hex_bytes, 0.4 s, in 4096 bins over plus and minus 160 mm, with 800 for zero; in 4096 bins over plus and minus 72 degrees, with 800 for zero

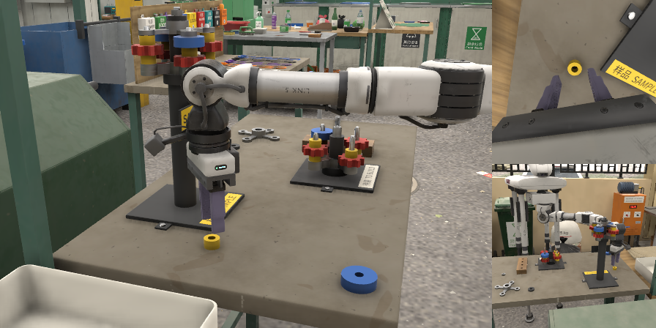R -56 363 775, 2 100 -1, -36 1 93, 47. Base. Camera 1265, 0 33 94, 100 0 0

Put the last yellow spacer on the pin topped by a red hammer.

81D80A8EF800800800935800800800
